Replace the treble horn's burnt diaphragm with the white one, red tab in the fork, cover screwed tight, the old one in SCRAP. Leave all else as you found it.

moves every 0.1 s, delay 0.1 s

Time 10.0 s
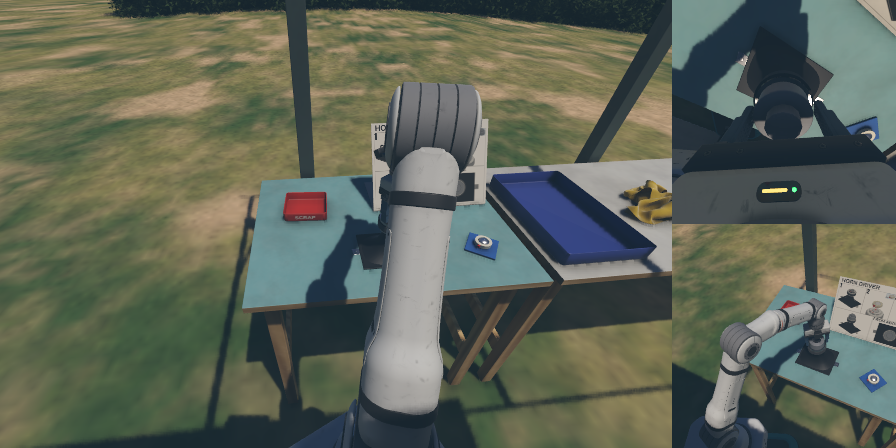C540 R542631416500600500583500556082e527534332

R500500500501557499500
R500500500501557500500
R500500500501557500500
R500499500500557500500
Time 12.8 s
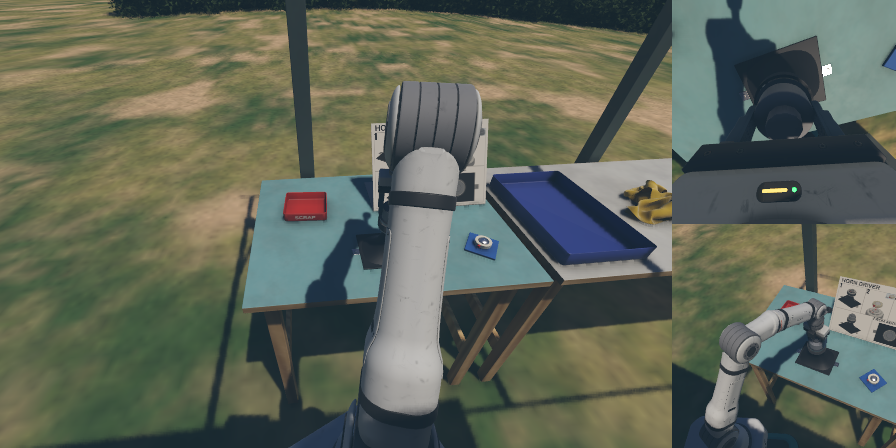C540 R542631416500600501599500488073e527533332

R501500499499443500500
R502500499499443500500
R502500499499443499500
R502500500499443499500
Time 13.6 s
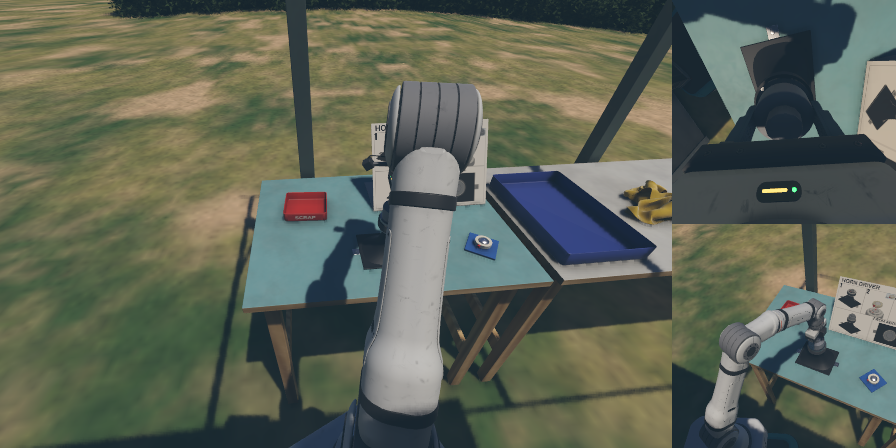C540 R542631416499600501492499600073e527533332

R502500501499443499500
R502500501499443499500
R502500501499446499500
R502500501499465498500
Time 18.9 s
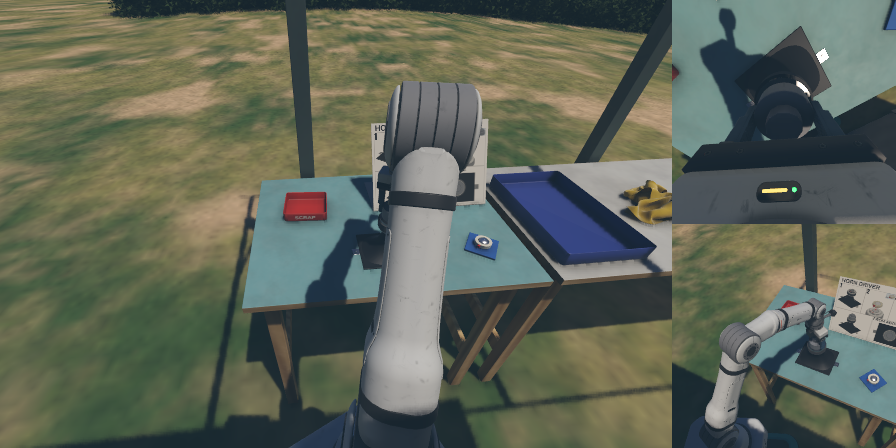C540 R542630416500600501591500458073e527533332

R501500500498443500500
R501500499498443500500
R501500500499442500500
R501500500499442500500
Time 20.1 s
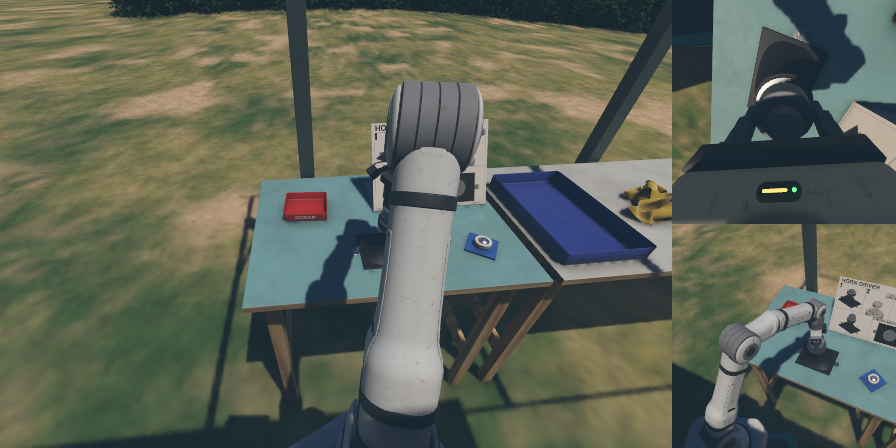C540 R542630416499600501443499582073e527533331

R502500501499455499500
R502500501499477498500
hold
hold
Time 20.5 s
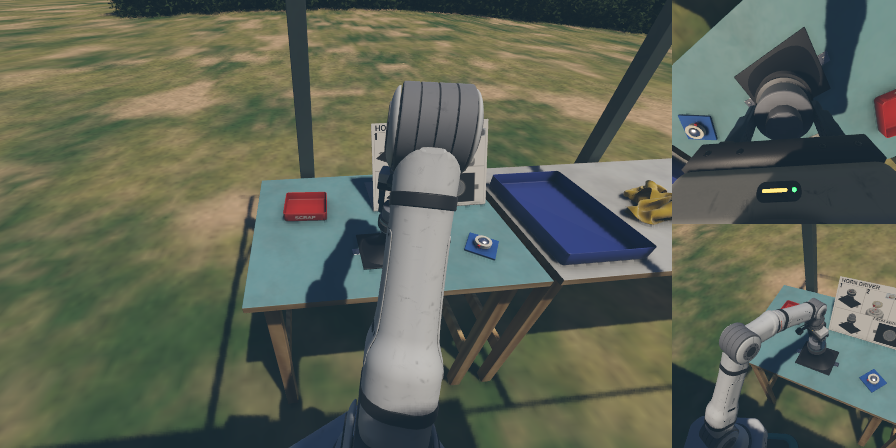C540 R542630416499600500406499535073e527533332

R502500501499500498510
R502500501500500498509
hold
R501500501499501499500
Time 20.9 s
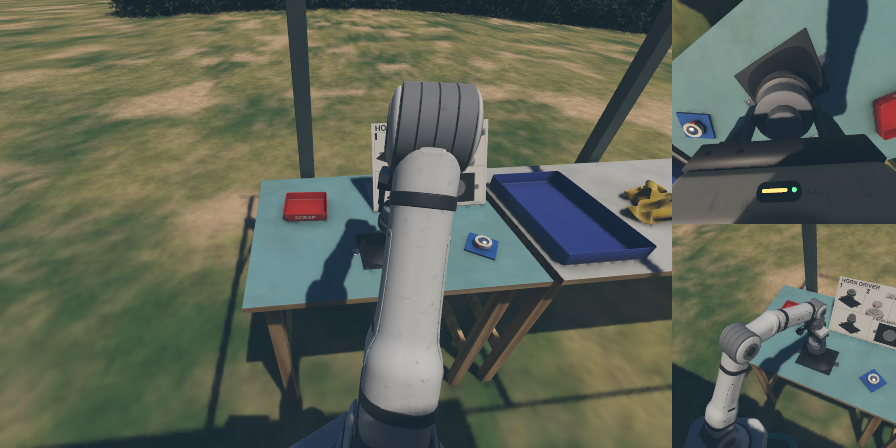C540 R542630416499600501406499533076e527533332

R499500500499505499500
R500500500500524499500
R500500499500544500500
R500500499500555500500
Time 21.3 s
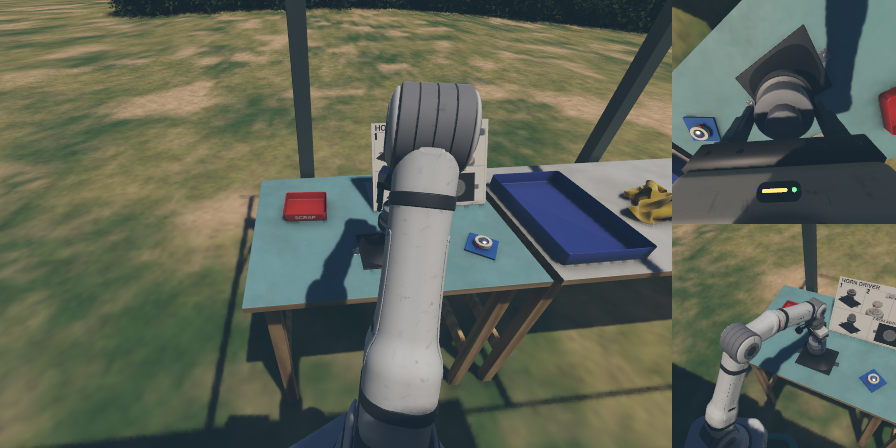C540 R542630416500600500412500547082e527534332

R500500500500557500500
R500500500501557499500
R501500500501557499500
R500499500500557500500
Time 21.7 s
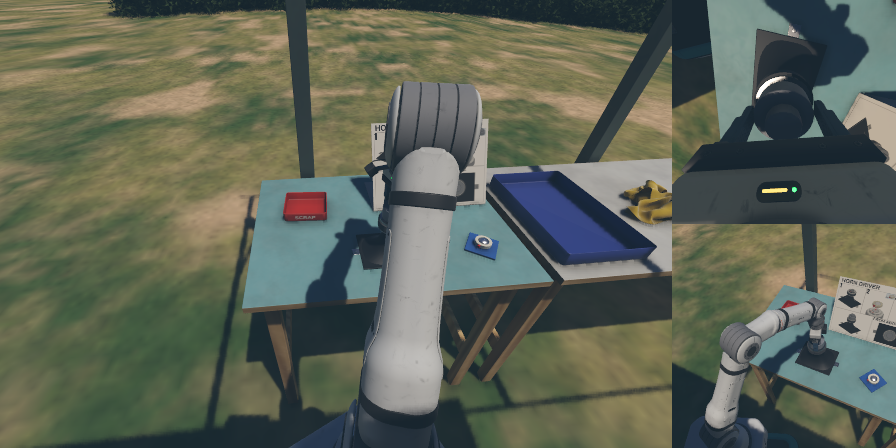C540 R542630416500600500473500596082e527534332

R500499500500557500500
R500500500500557500500
R500500500501557500500
R500500500501558500500
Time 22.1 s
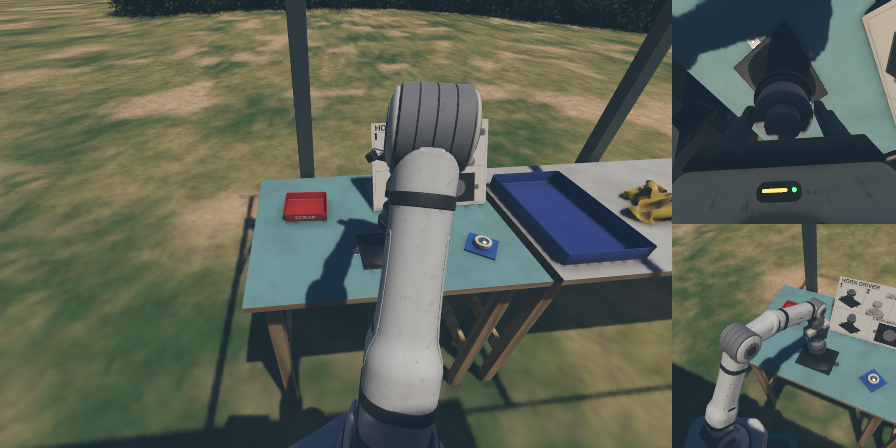C540 R542630416500600500544500590082e527534332

R500500500500558500500
R500500500500557500500
R500500500500557500500
R500500499500557500500
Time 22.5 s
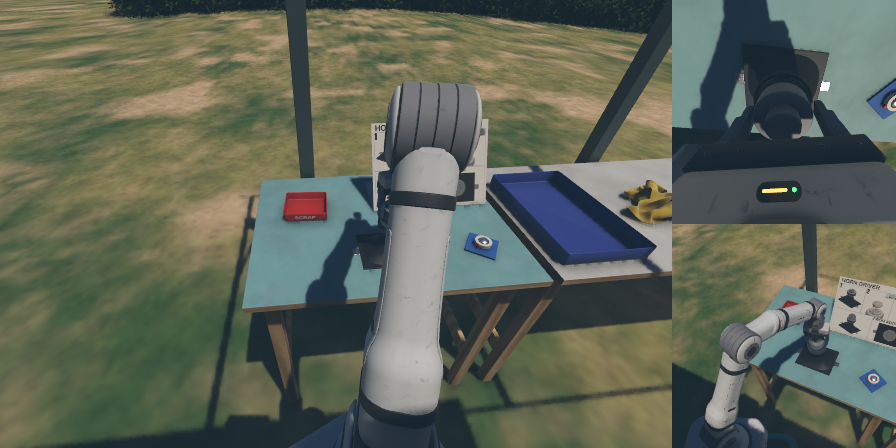C540 R542630416500600500596500527082e527534332

R500500500501557500500
R500500500501557500500
R500499500500557500500
R500499500500557500500
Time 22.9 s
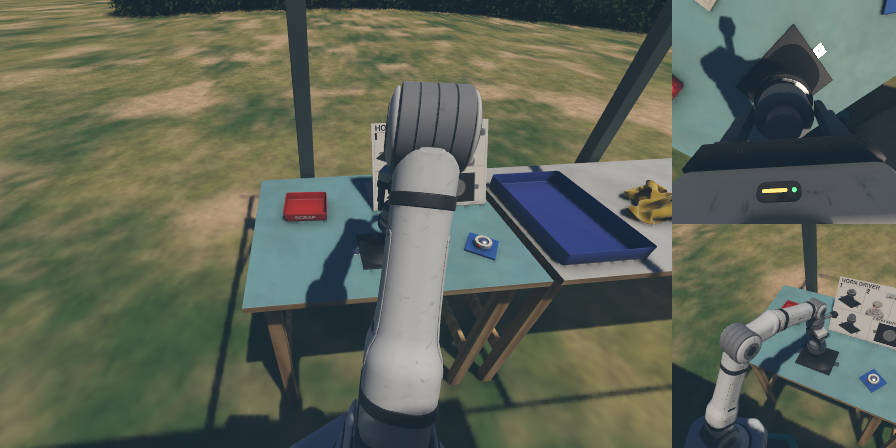C540 R542630416500600500579500439082e527534332

R500500500500557500500
R500500499501557500500
R500500500501554499500
R500500500500534500500
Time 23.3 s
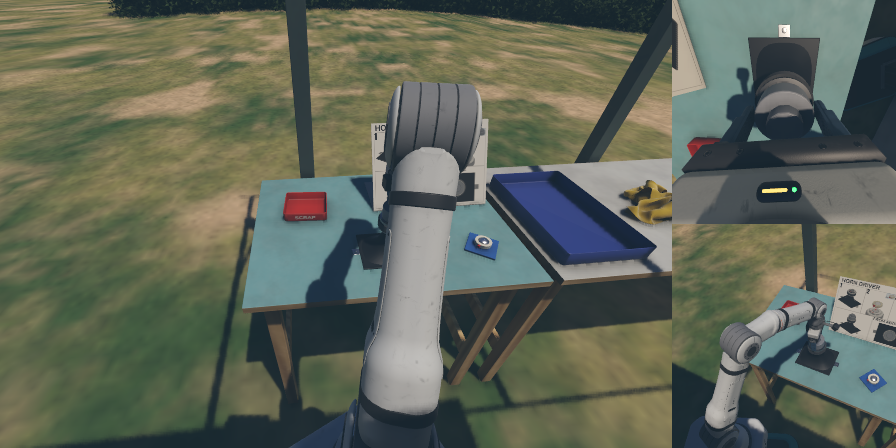C540 R542630416500600500519500402082e527534332

R500500500500513500500
hold
R500499500500500500460
R500500500500500500460
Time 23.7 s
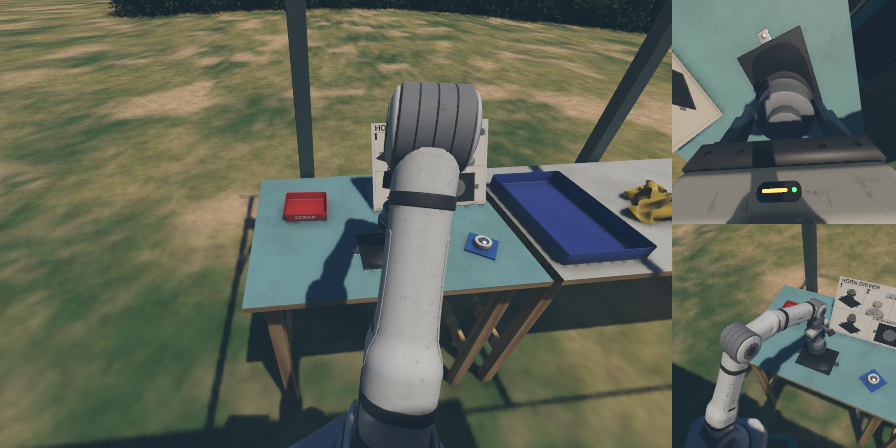C540 R542630416500600500477500403082e527534332

R500500500500500500460
R500500501500499500460
R500500501500496500490
R500500501500477500490
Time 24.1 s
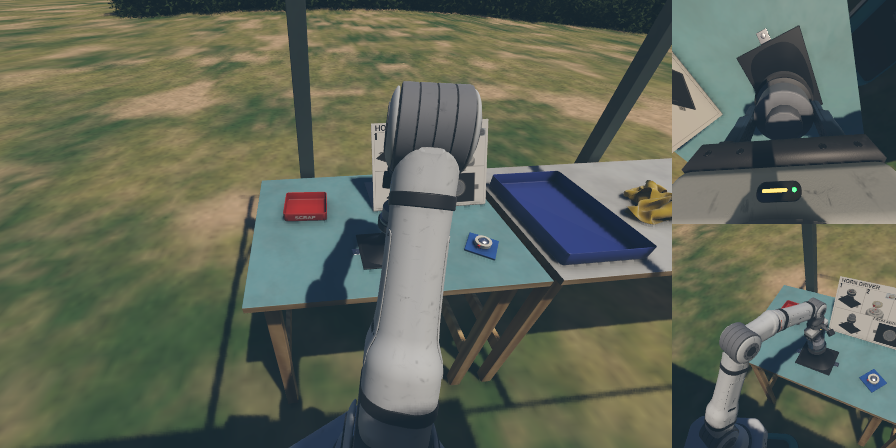C540 R542630416500600500478500403073e527534332

R500500501500456500490
R500500501500444500500
R500500500499442500500
R500500500499443500500
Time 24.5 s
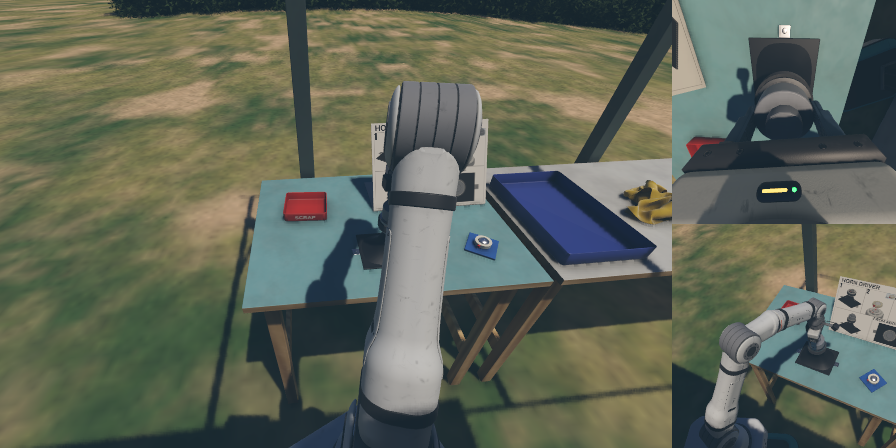C540 R542630416500600500519500402073e527534332

R500500500499443500500
R500500500499443500500
R501500500499443500500
R501500500499443500500
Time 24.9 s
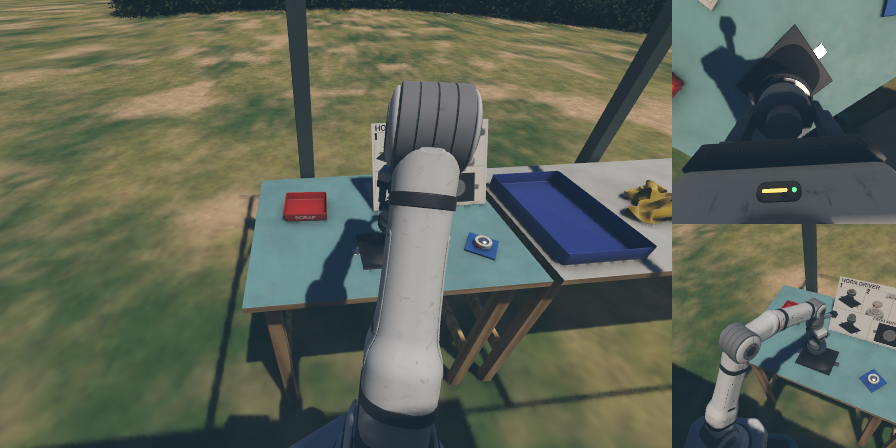C540 R542630416500600501591500458073e527533332

R501500500498442500500
R501500500498442499500
R501500500499443499500
R501500500499443499500
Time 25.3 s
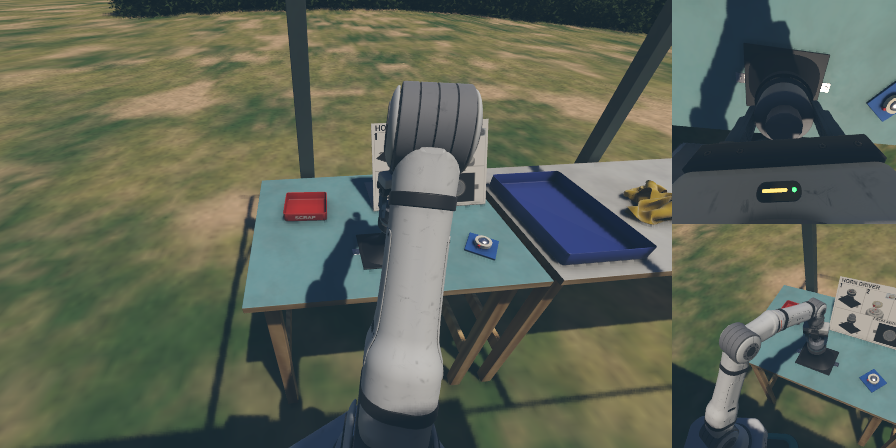C540 R542630416500600501596500530073e527533332

R502500500499443499500
R502500500499443499500
R502500500499443499500
R502499500499443499500
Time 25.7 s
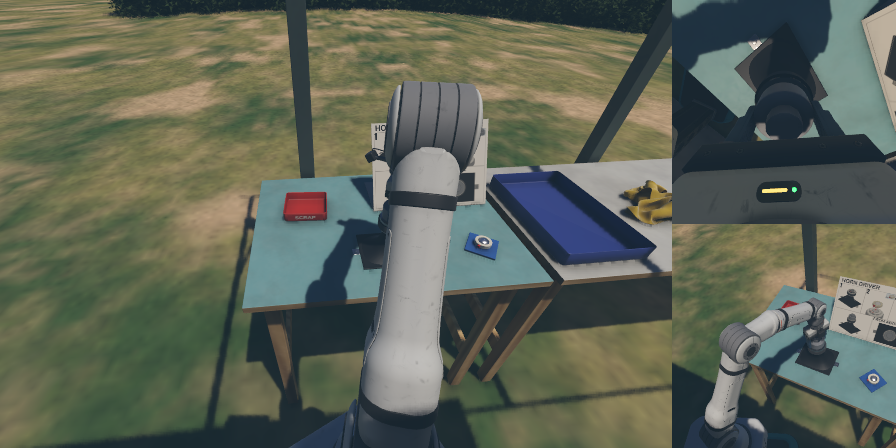C540 R542630416499600501533500594073e527533332

R502499500499443499500
R502498500499442499500
R502497501499442499500
R502497501499443499500
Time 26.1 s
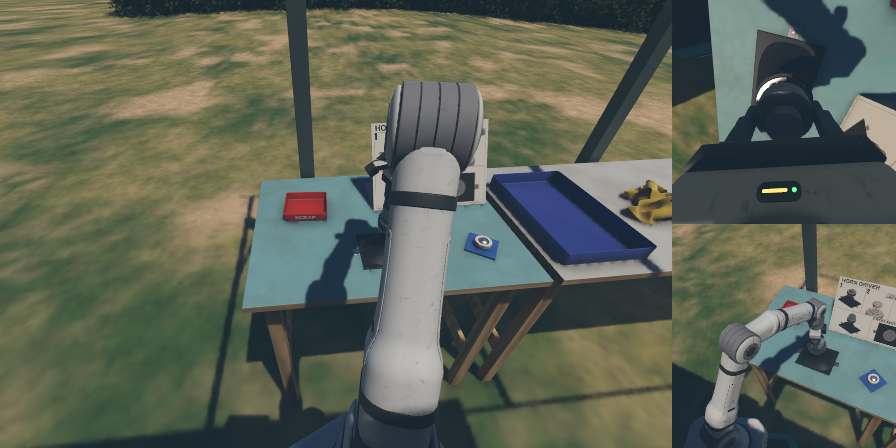C540 R542630416499600500452499588073e527533331

R501497501500447499500
R501498500500466500500
R501498500500487500500
hold
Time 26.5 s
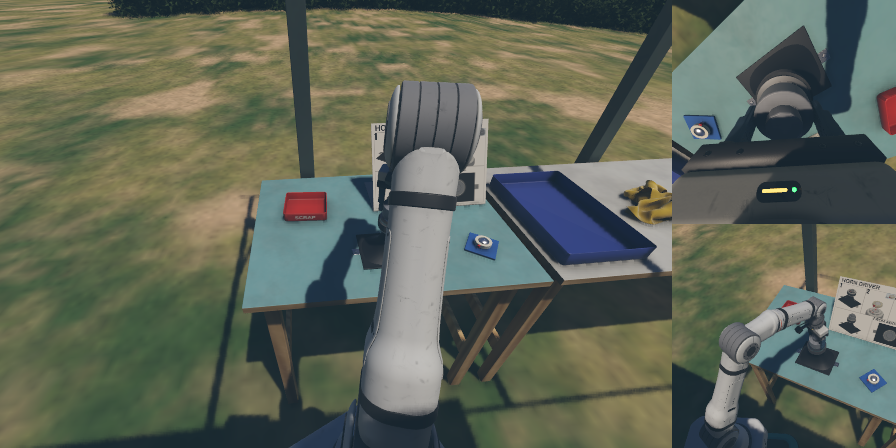C540 R542629416500600500407500536073e527533332

hold
R500494500
R500487500
R496478499
